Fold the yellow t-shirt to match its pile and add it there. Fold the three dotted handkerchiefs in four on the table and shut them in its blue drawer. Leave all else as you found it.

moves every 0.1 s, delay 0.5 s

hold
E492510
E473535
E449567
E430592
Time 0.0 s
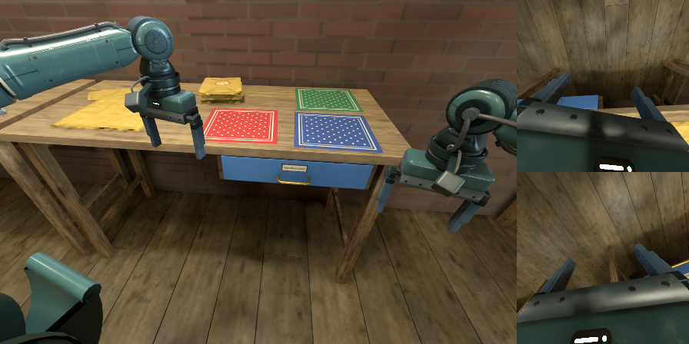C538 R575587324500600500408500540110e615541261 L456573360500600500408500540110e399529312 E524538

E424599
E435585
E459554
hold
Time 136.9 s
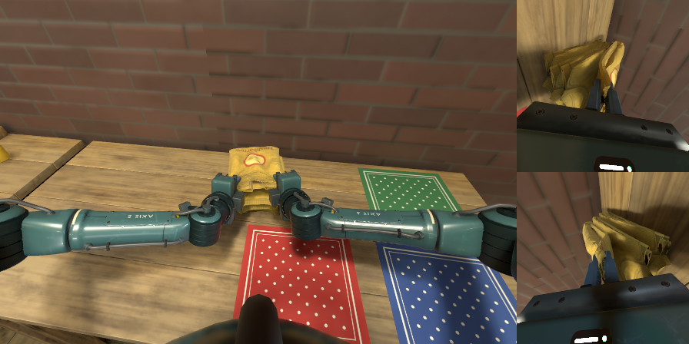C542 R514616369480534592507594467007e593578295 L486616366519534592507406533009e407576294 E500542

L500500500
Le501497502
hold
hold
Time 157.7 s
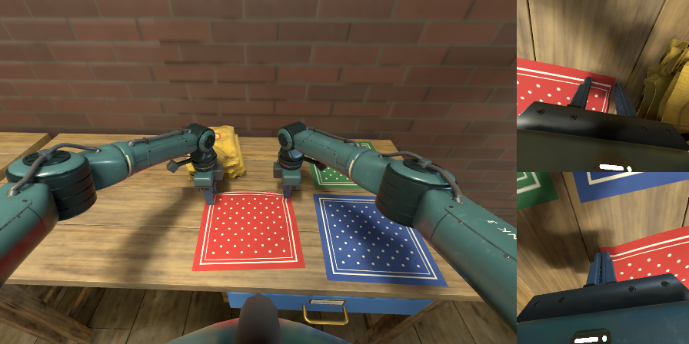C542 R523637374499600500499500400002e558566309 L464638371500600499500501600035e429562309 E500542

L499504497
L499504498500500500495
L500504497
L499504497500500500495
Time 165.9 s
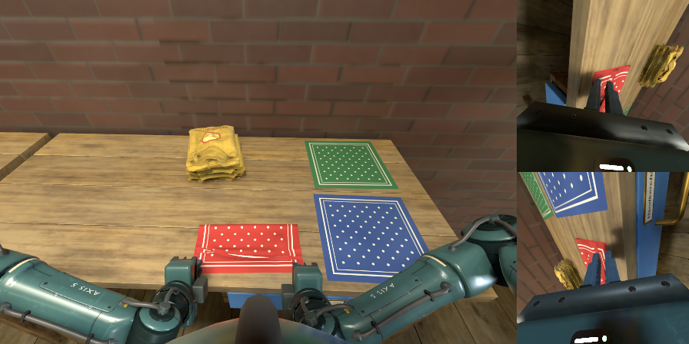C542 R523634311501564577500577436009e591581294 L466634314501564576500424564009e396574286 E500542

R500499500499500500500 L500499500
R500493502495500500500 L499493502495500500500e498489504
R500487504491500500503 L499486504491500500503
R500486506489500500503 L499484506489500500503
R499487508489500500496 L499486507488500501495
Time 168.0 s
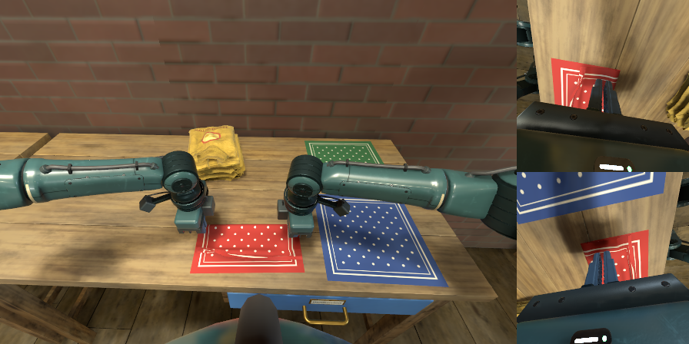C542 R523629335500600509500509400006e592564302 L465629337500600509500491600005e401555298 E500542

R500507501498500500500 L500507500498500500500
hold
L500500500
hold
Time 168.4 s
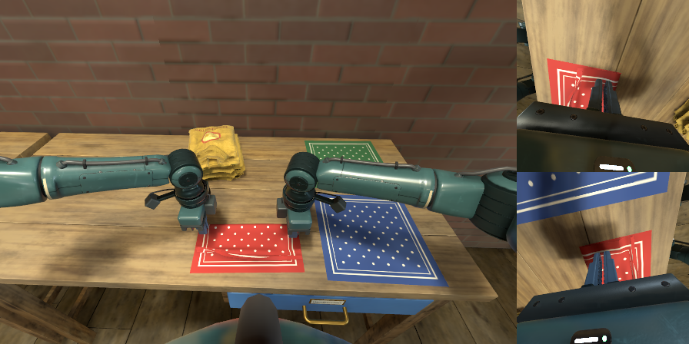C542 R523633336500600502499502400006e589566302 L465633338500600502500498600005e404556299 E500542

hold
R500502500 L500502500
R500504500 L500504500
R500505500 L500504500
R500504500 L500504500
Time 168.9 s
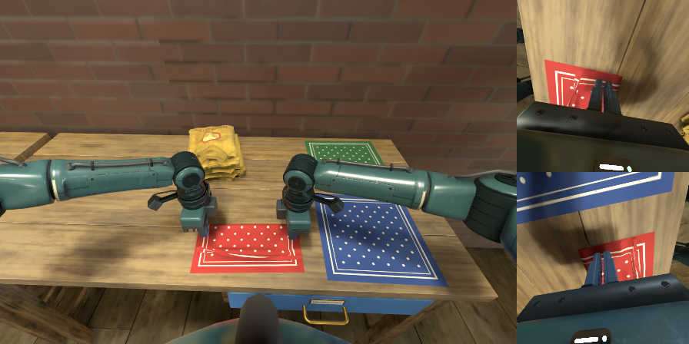C542 R523635336500600500499500400006e589567302 L465635338500600500500500600005e405558300 E500542

R500504499 L500504500
R500504500 L500504500
hold
hold
R500503498499500500505 L500502499499500500505
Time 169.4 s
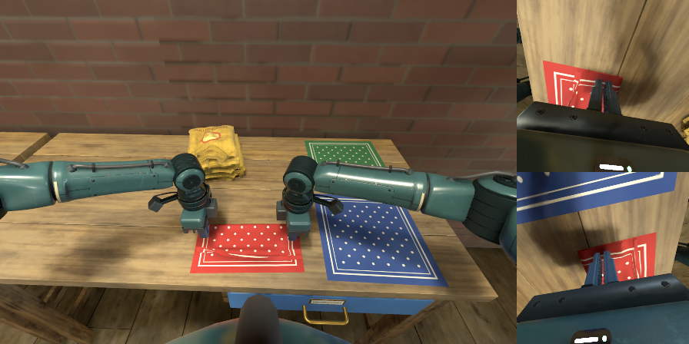C542 R523636336500600500499500400006e588568302 L465637338500600500500500600005e405558299 E500542

R500503497498500500509 L500502498498500500510
R500502497497500500500 L500502497497500500500
R500502498497500500507 L499502498497500500507
R500502497 L499502497
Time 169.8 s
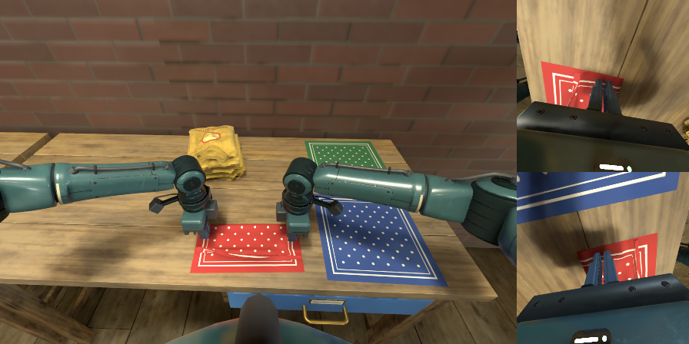C542 R523637336500600500499500400006e588568302 L465638338500600500500500600005e405559300 E500542

R501503497499500500506 L499502497499500500506
R501503496 L499502496
R501503496499500500506 L500502496500500500506
R500503495 L500502495
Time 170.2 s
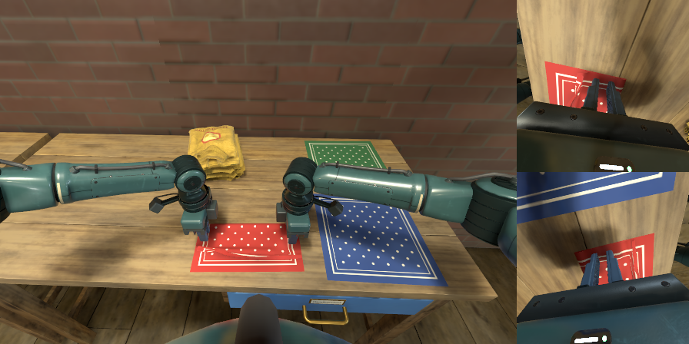C542 R523637335500600498499498400019e588568302 L465638337500600498500502600019e405559300 E500542

R500503496500501499507 L499502496499500500506
R501503495 L499502495
R501503497499500500506 L500502496499500501507
R501502496 L500502495
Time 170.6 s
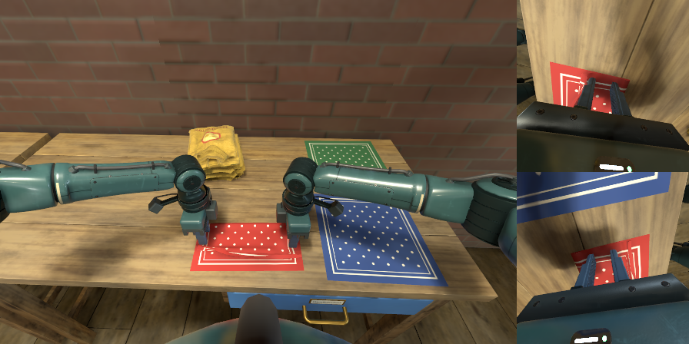C542 R523637334499600497500497400031e589568302 L465637336500600497501503600032e405559299 E500542

R501503496499500500506 L499502496499500500506
R500503495 L499502496
R500503496499500500506 L499502496499500500506
R500502495 L499502495
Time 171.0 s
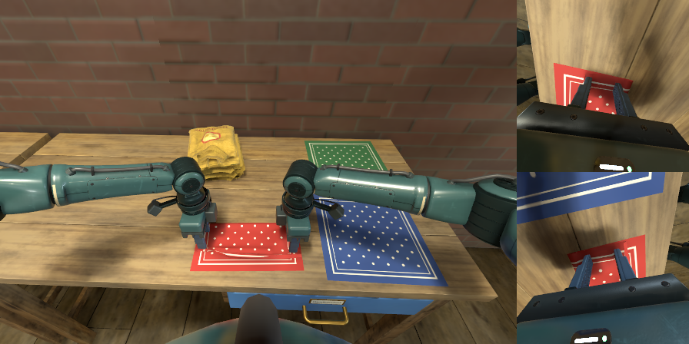C542 R523637332500600497499497400046e589568302 L465637334500600497501503600046e404559299 E500542

R500502496499500499507 L499502496499499500506
R501502495 L499502496
R501503496499500500500 L499502496
hold
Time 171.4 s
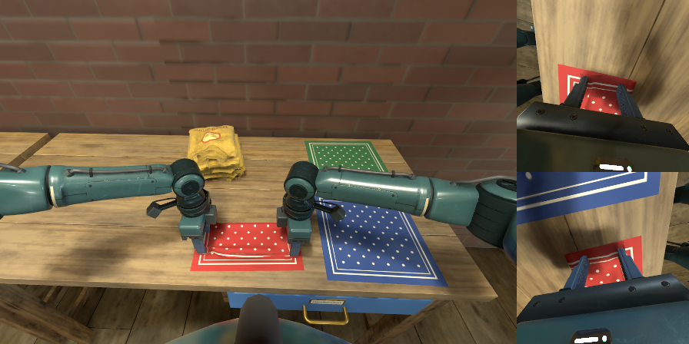C542 R523637331500600497499497400056e590569301 L465637333500600497501503600057e403559299 E500542

R500502498499500500497
R500502498499500500496
R500502499499500500490
hold
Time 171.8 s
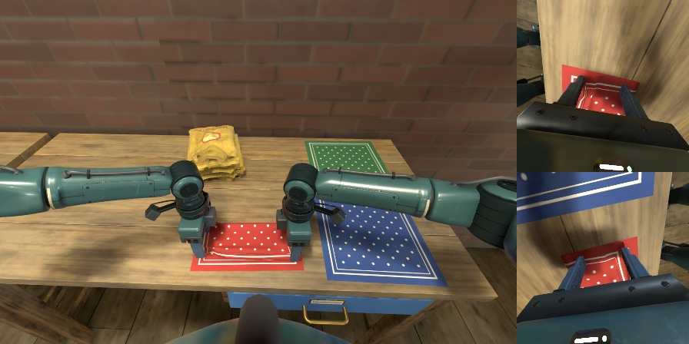C542 R523637329500600497499497400066e591569301 L465637331500600497500503600065e403559298 E500542

hold
R500502499499500500505
hold
hold
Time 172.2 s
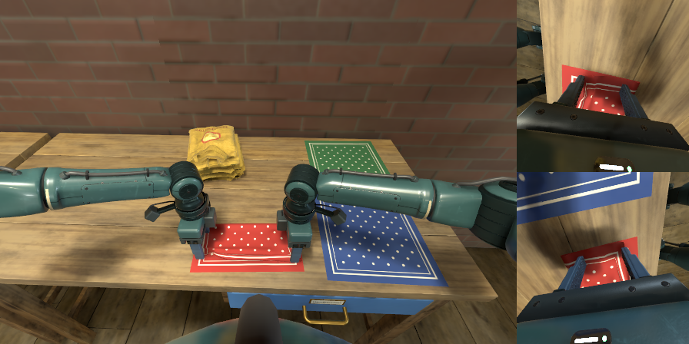C542 R523637329500600498499498400065e591569301 L465637331500600497500503600065e403559298 E500542

hold
L500502499
R501503499499500499505 L500502499499500500505
R501503498 L500502498500500500500
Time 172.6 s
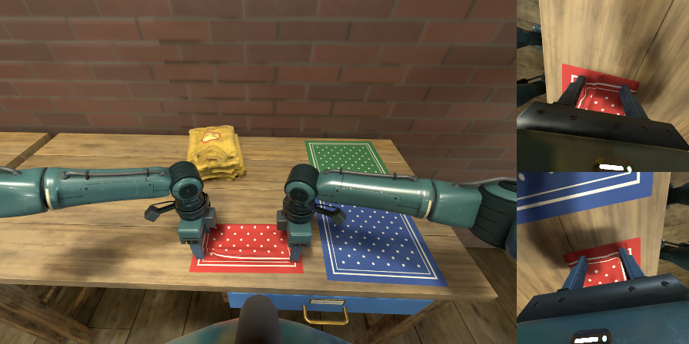C542 R523637329499600497499497400065e591569301 L465637331500600497500503600065e403559298 E500542

R501503497500500500505 L500502496500500500508
R501503496 L499502496500500500500
R501503497500500500506 L499502496500500500507
R500503496 L500502496
R500502496500500500506 L500502496500500500507
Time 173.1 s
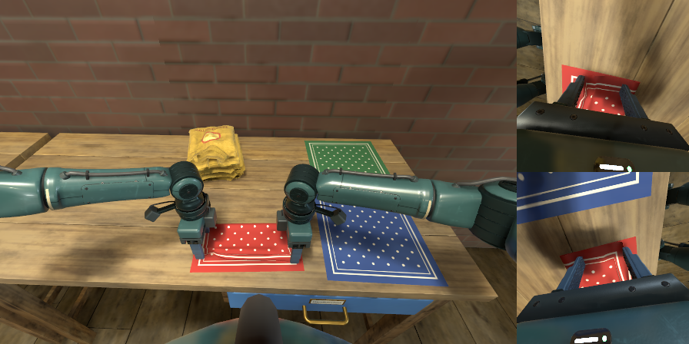C542 R523637329500600497499497400070e590569301 L465637331500600497500503600070e402559298 E500542

R501502495 L499502495
R501502496499500499506 L499502495499500500507
R500502495 L500502495
R500502496499500500506 L500502496499500500507
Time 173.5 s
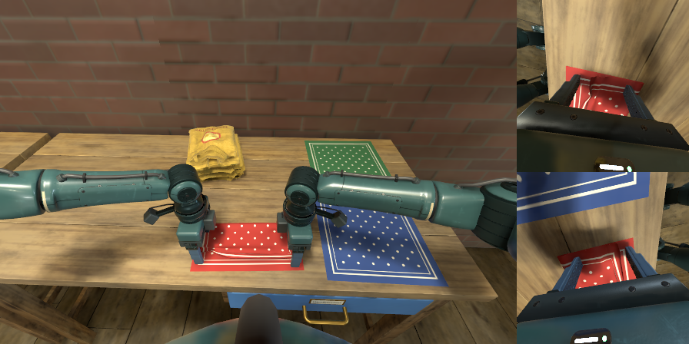C542 R523637328500600499500499400081e591569300 L465637329500600499500501600082e402559298 E500542

R500502496 L499502495
R500502496499500500506 L499502495499500500507
R500502496 L500502495
R501502497 L500502496
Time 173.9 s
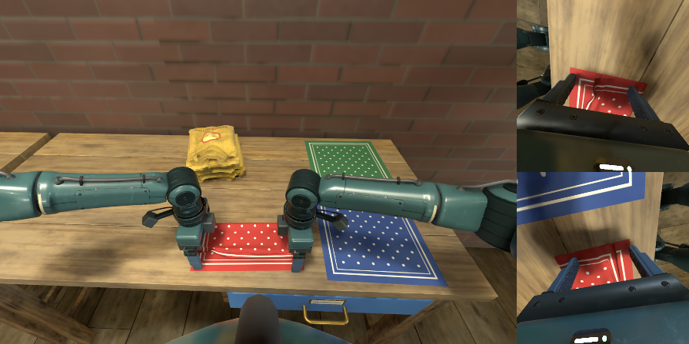C542 R523637326500600499500499400093e592569300 L465637328500600499501501600096e401559297 E500542

R501502497
hold
hold
R500496499e500494502 L499496498
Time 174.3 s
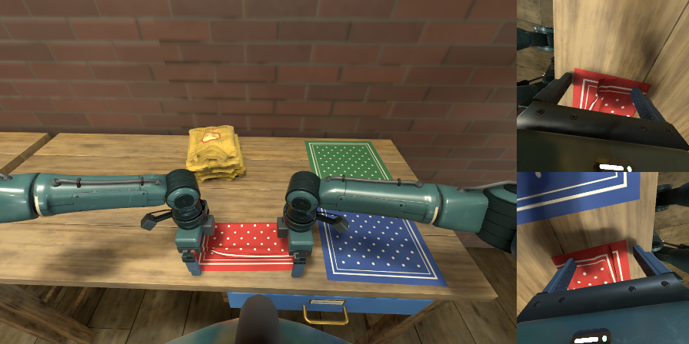C542 R523637325500600499500499400105e592569300 L465637326500600499501501600110e400559296 E500542

R500491499500500500488 L499491499500500500484
R500492503 L500492504
R500497505500501500481 L500497507500500500470
R500500507 L500499510
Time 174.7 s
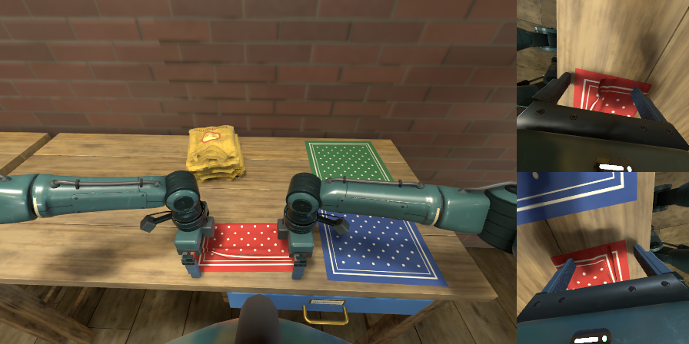C542 R523637324500600499500499400105e593569300 L465637326500600499501501600110e400559296 E500542

R500500507500500500487 L500500510500500500472
R500500506 L500500509
R500500506500500500486 L501500508500500500474
R500500507 L500500509e505497504
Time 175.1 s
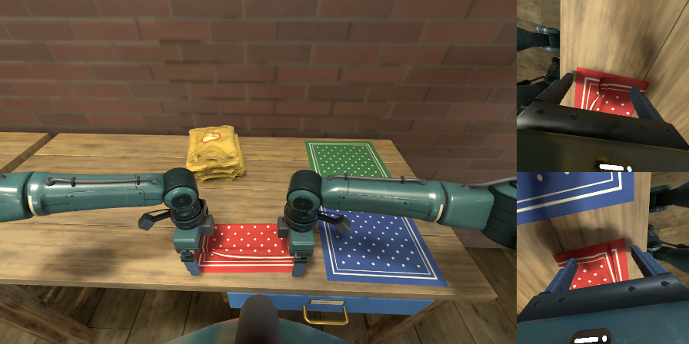C542 R523634325500600500499500400089e593567300 L465635326500600500501500600094e400558296 E500542

R500500506 L500500509
L500501505
R500500501
L500500500
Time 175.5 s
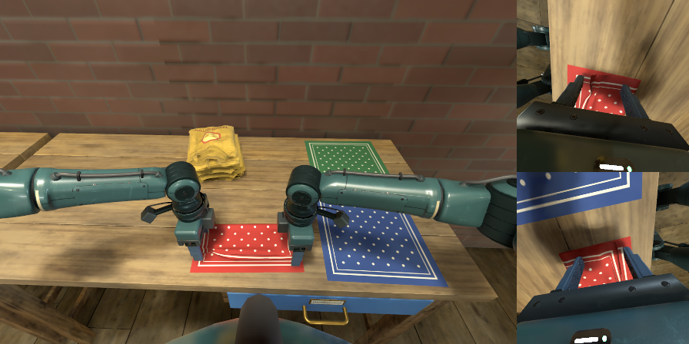C542 R523634328500600499499499400063e592567301 L465635331500600499501501600053e401558297 E500542

R500501500 L500500500
R500503500 L500502500
R500505500 L500505500
R500505500 L500506500
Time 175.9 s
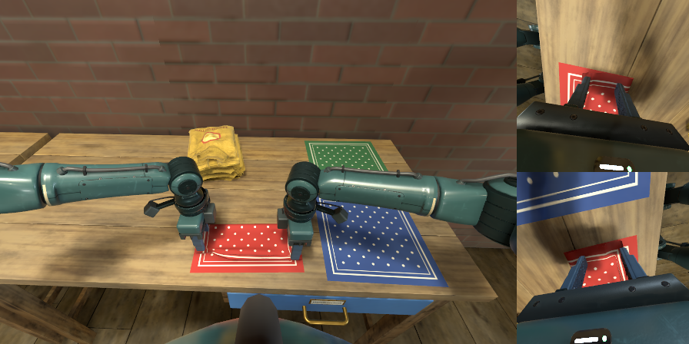C542 R523634329500600499499499400060e591567301 L465635333500600499501501600045e402557298 E500542

R500505500 L500505500
R500506500 L500505500
R500505500 L500505500
R501504499
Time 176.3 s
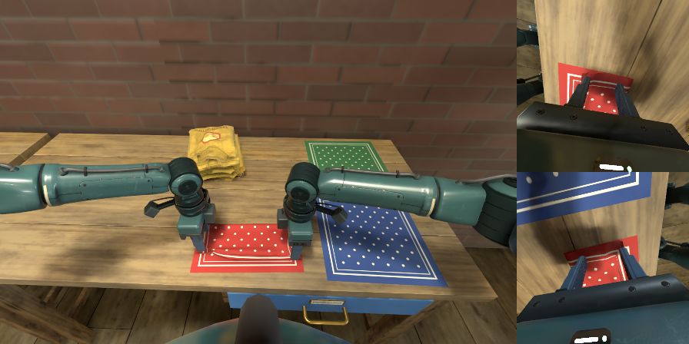C542 R523636329500600499499499400060e591568301 L465637333500600499501501600045e403558298 E500542

L500504500
hold
hold
R500504499499500499503 L500503498500500500506
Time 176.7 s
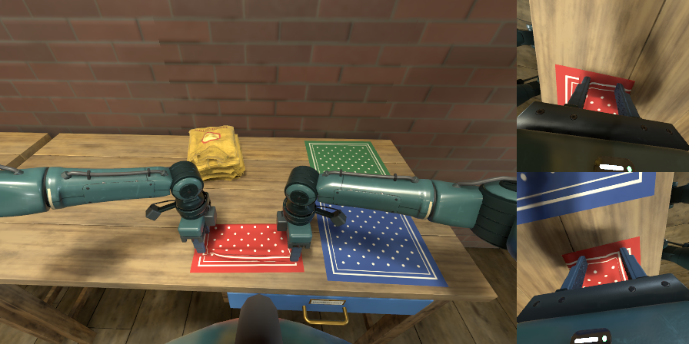C542 R523637330500600500499500400060e591568301 L465638333500600500501500600045e403559298 E500542

R500503498499500499507 L500503497499500500512
R501503497 L500503496499500500500
R501504497499500500503 L499503496500500500508
L499503496
R501503497499500500504 L499503496499500500507
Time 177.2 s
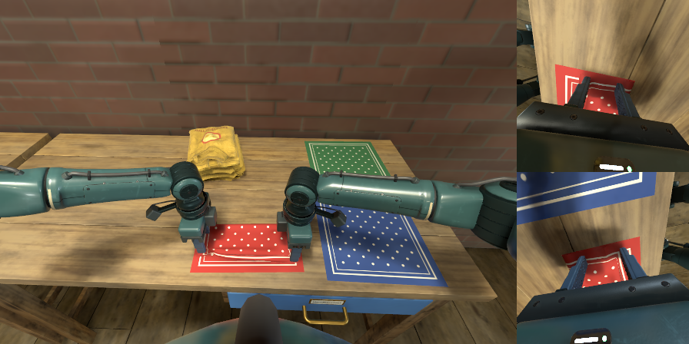C542 R523637330500600501499501400061e591569301 L465638333500600501501499600046e403559298 E500542

R501503496 L499503495
R501503497499500500503 L499503496499500500506
R501503497 L500503495
R501503497499500499504 L499503496499500501506
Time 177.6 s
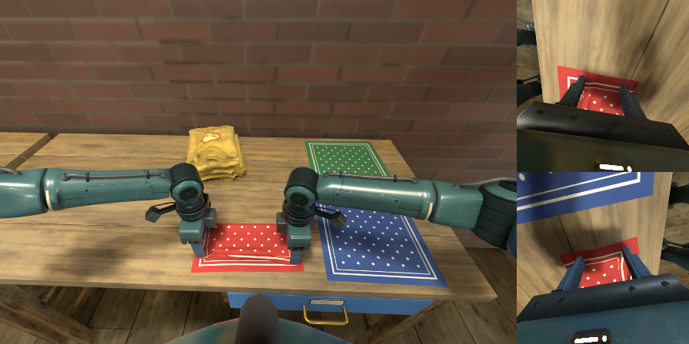C542 R522637329500600501499501400070e591569301 L465638332500600501501499600062e402559298 E500542

L499503495
R501503497499500500503 L499503496499500500505
L499503495
R500503497499500500503 L499503496499500500506
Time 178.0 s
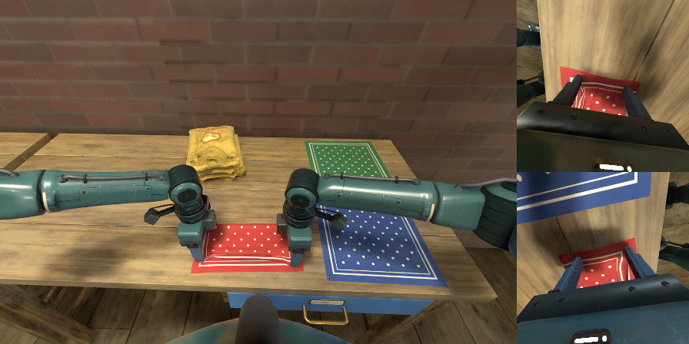C542 R523637328499600501499501400077e592569300 L465638330501600500501500600075e402559298 E500542

R500503496 L499503495
L499503496
hold
hold
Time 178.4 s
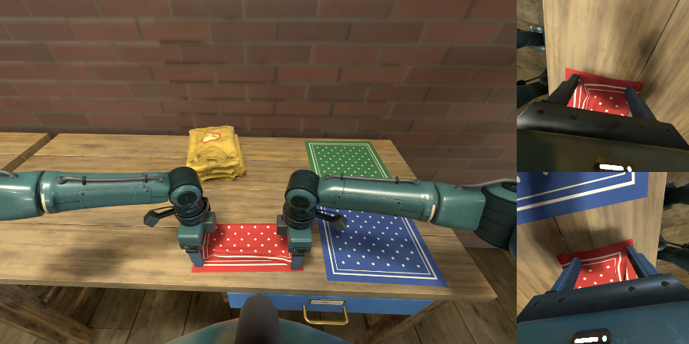C542 R523637327499600501499501400084e592569300 L465638329500600500501500600086e401559297 E500542

R501503498
hold
hold
R501496498 L499496498
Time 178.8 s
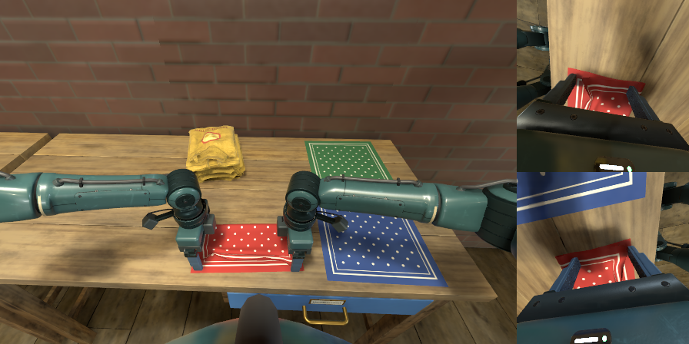C542 R523637327499600501499501400087e592569300 L465638328500600501501499600092e401559297 E500542

R499490498498500499493 L499490499499500500490
R491491502 L501491502500500500491
R483497504500500500489 L502496504500500500487
R480499505 L502499505
R480499505500500500493 L502500505500500500484
R479500505 L502500504
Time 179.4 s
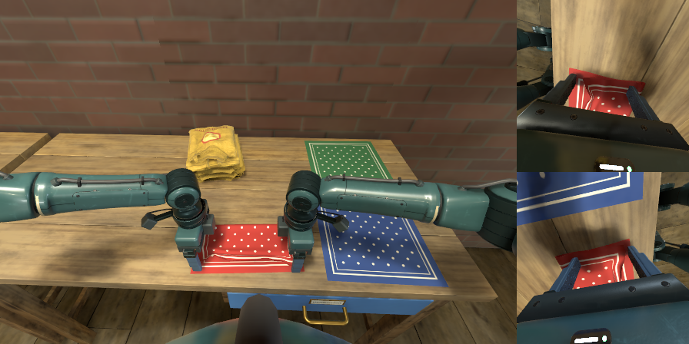C542 R523635326500600500499500400083e592568300 L465636327500600500501500600088e400558296 E500542

R479500506500500500493 L502500504500500500491
R480500506 L502500505
R482500505 L502500505
R489500503
